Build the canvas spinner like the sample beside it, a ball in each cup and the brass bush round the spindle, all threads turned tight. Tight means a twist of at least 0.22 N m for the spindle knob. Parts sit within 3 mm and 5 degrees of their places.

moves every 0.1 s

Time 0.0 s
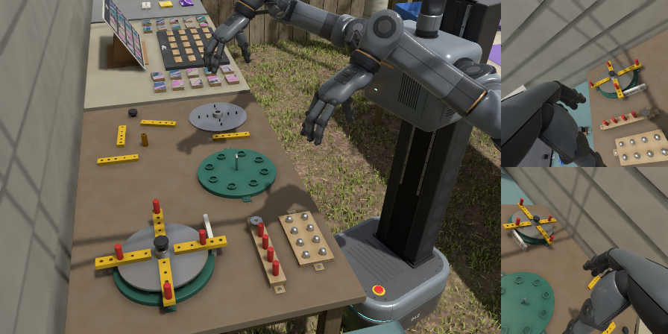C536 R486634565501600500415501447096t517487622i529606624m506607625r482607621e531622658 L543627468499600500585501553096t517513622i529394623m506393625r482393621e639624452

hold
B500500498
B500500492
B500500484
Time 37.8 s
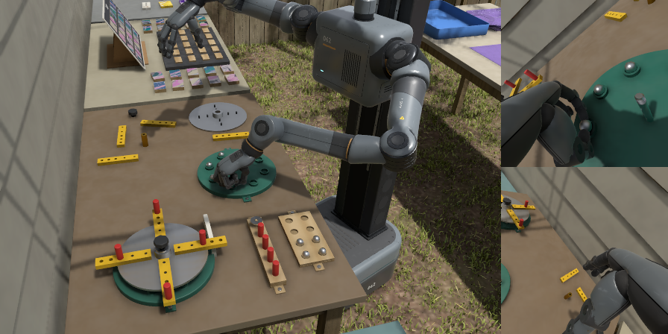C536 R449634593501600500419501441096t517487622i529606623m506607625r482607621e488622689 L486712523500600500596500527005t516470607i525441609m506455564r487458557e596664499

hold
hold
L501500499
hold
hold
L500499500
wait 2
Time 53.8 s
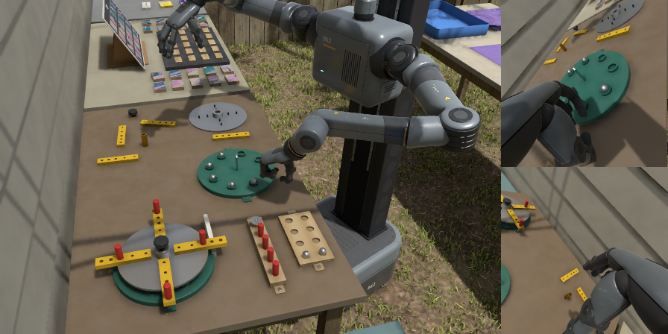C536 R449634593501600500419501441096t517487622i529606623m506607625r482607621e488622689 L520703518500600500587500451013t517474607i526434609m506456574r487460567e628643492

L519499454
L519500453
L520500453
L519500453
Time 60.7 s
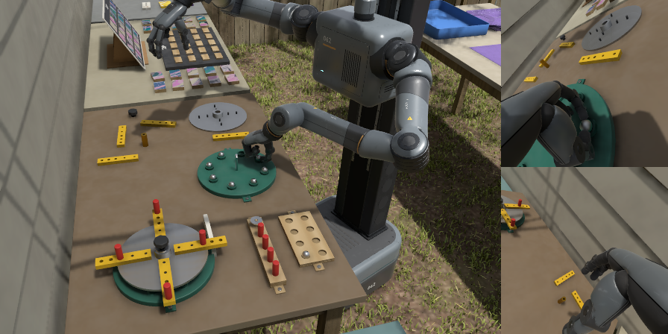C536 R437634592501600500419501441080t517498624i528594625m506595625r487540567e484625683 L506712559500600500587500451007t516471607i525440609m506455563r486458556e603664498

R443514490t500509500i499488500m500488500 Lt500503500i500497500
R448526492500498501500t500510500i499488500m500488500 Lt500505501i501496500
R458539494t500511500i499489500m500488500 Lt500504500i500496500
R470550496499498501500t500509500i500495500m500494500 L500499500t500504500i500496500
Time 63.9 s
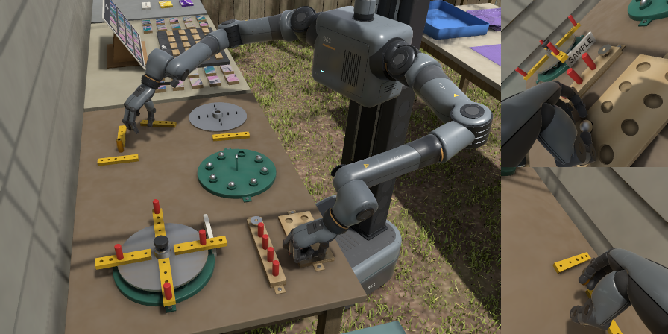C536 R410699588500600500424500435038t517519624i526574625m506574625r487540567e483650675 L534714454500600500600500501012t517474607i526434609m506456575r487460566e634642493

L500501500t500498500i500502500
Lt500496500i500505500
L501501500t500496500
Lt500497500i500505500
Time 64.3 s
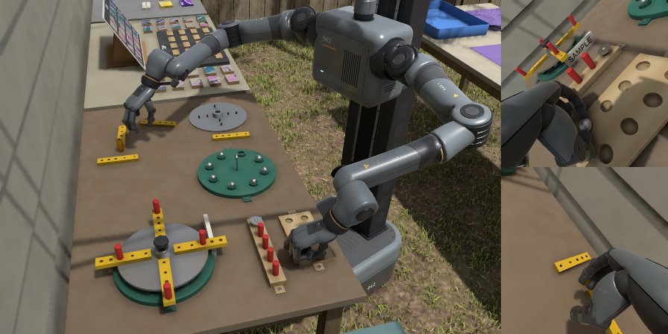C536 R410699588500600500424500435038t517519624i526574625m506574625r487540567e483650675 L534714454500600500600500501007t517471607i525438609m506456575r487460566e634642493

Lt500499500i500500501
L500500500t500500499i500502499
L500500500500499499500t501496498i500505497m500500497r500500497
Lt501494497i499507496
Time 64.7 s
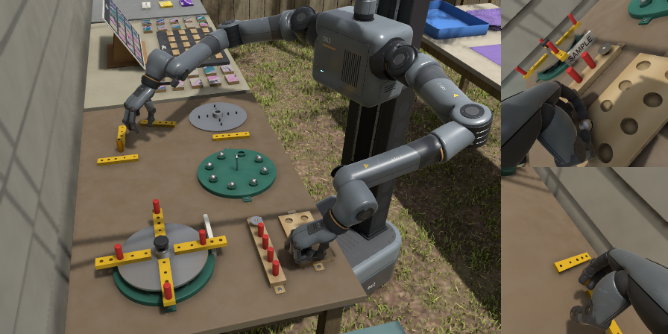C536 R410699588500600500424500435038t517519624i526574625m506574625r487540567e483650675 L534714454500600500600500501006t517470607i525440608m506456573r487460565e634642493

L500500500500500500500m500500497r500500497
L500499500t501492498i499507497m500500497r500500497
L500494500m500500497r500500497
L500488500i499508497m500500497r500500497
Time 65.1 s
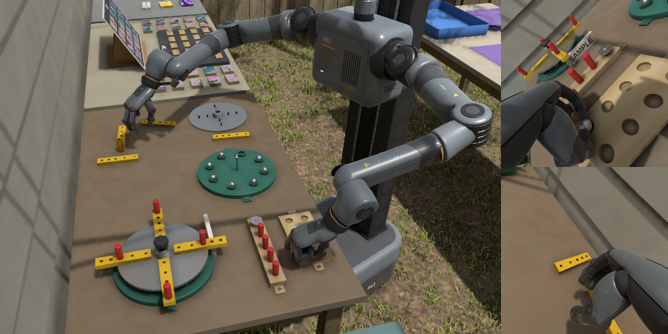C536 R410699587500600500424500435038t517519624i526574625m506574625r487540567e483650675 L534713453500600500600500501005t517469607i525440609m506456569r487460561e634642493

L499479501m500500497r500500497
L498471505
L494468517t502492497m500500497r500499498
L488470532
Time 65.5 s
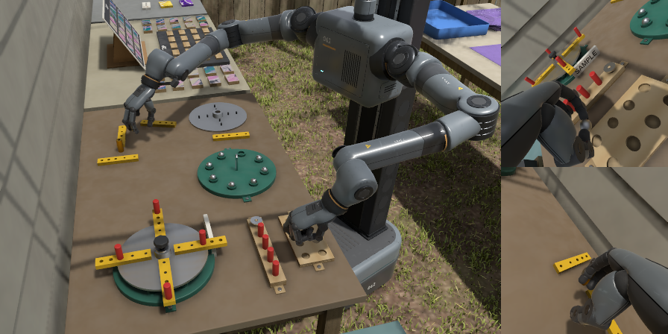C536 R410699587500600500424500435038t517519624i526574625m506574625r487540567e483650675 L532701459500600500600500501005t517469607i525440609m506456566r487459558e636636493

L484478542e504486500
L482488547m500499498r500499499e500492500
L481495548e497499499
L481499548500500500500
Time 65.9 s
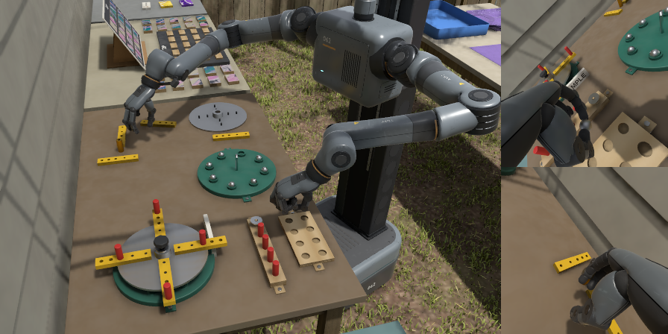C536 R410699588500600500424500435038t517519624i526574625m506574625r487540567e483650675 L524696479500600500600500501005t517469607i525440609m506455564r487458557e636633493

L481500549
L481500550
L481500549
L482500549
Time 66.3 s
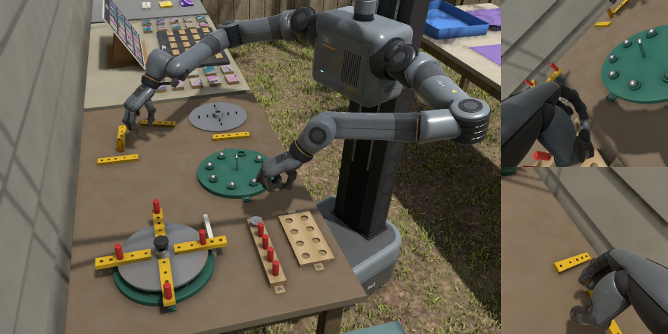C536 R410699588500600500424500435038t517519624i526574625m506574625r487540567e483650675 L516696501500600500600500501005t517469607i525440609m506455563r487458557e631638492

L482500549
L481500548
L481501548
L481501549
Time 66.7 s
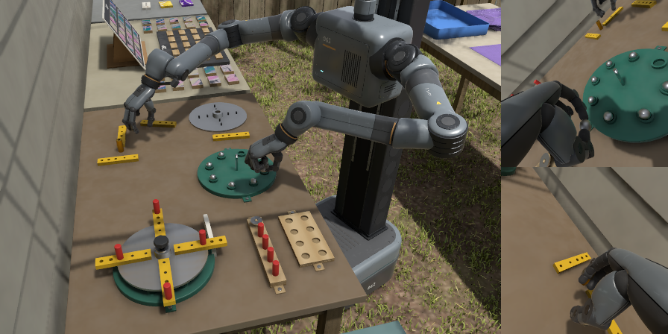C536 R410699588500600500424500435038t517519624i526574625m506574625r487540567e483650675 L508696523500600500600500501005t517469607i525440609m506455563r487458557e620648491

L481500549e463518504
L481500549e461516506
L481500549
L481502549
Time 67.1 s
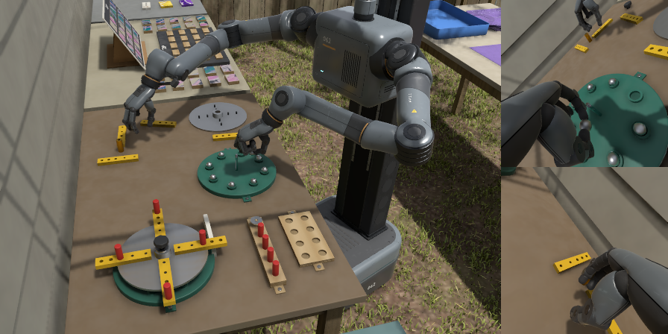C536 R410699588500600500424500435038t517519624i526574625m506574625r487540567e483650675 L500696545500600500600500501005t517469607i525440609m506455563r487458557e603656494

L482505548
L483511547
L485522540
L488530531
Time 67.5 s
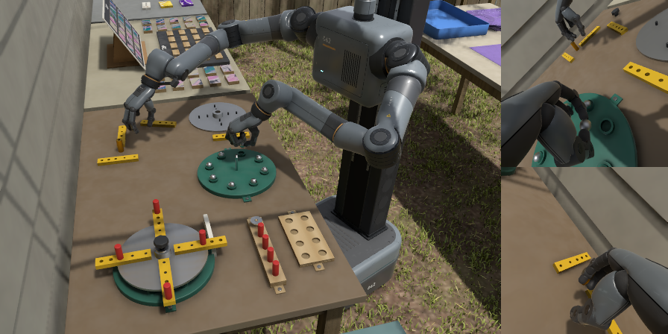C536 R410699588500600500424500435038t517519624i526574625m506574625r487540567e483650675 L494702563501600500600499501005t517469607i525440609m506455563r487458557e587664503

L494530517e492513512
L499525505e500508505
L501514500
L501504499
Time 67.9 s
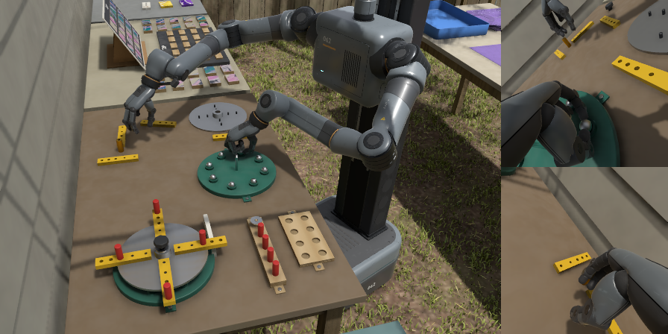C536 R410699588500600500424500435038t517519624i526574625m506574625r487540567e483650675 L492712567500600500600500501006t517469607i525440609m506455563r487458557e585668506

hold
hold
R488496495500504500500 L500501500t502494498i500507497r500499500
R475493489500509500500 Lt501498499i500502499
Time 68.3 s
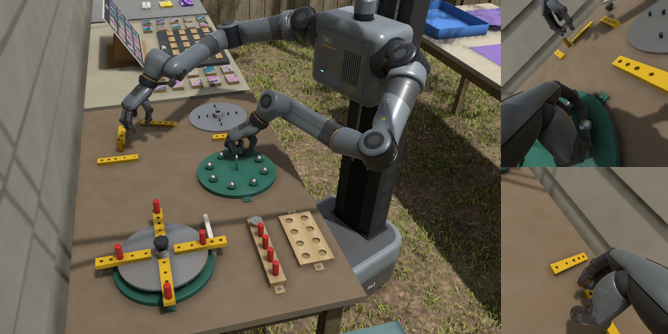C536 R406698586500600500421500439038t517519624i526574625m506574625r487540567e482651673 L492712567500600500600500501006t517469607i525440609m506455563r486458557e585669506

R468494484500514500500 L500502499t500501500i500499500r500501500
R465499483500516500500 Lt500501500r500501500
R469503485500513500500 Lt500502500i500497500
R477506488500508501500 Lt500503500i500497500
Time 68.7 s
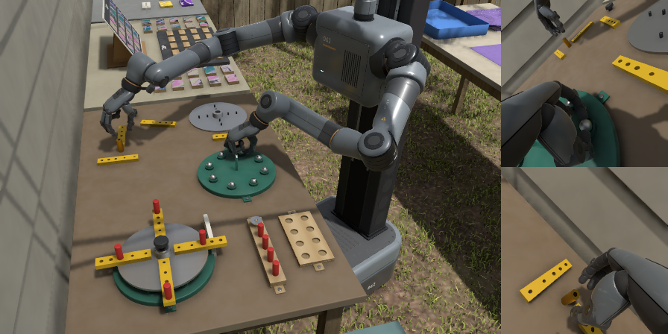C536 R394698581501600500411501454038t517519624i526574625m506574625r487540567e479651655 L492712567500600500600500501008t517471607i525439609m506455563r487458557e585669506

R488505494 L500501500t500505501i501495501
R496501498500501501500 L500499500t500504501
L500495500t500504501i501496501
L500489500i500499500
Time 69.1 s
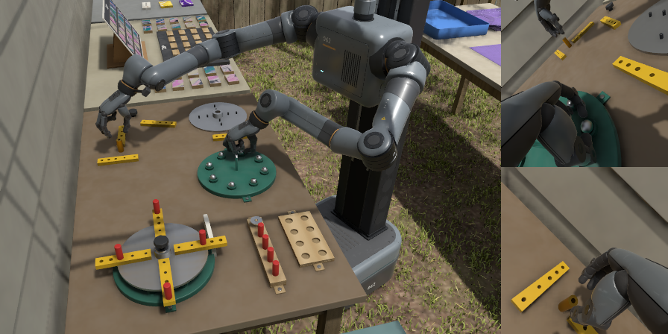C536 R391699579500600500410500457038t517519624i526574625m506574625r487540567e479651650 L492711567500600500600500501015t517476608i526434609m506455563r487458557e585668506

L500475500t500499500i500499500m500501504r500501504
L500460499t500498500m500502507r500501505
L501451496m500502507r500501505
L502449491m500500506r500500506
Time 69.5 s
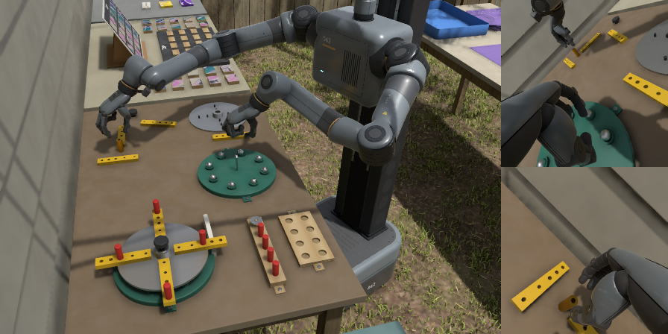C536 R391699579500600500410500457038t517519624i526574625m506574625r487540567e479651651 L492693566500600500600500501013t517475608i526433609m506457570r487460562e583663504

L504453479m500499505e505476487
L507460467r500500503e515475483
L509471457i500501500m500500502
L510482451
